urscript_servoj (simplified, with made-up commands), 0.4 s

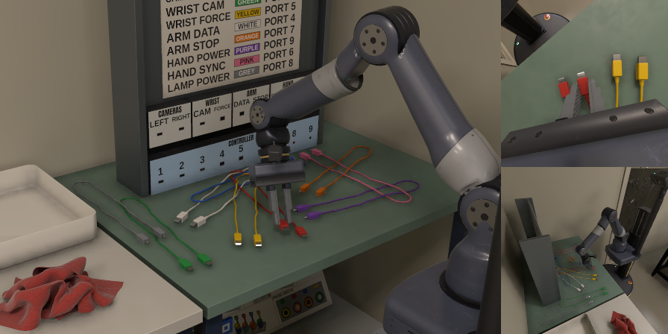R joints -13 48 76 15 78 -152, 467 149 39, -42 16 -89, 37 93 0, 16. Torso joints 437. Base. Camera -599 1120 795, 71 -58 -40, -63 -78 2
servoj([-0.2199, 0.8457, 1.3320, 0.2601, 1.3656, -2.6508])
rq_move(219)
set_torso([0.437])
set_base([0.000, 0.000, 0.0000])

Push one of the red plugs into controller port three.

servoj([-0.2164, 0.8208, 1.3116, 0.2566, 1.4109, -2.6416])
rq_move(255)
set_base([0.000, 0.000, -0.0006])
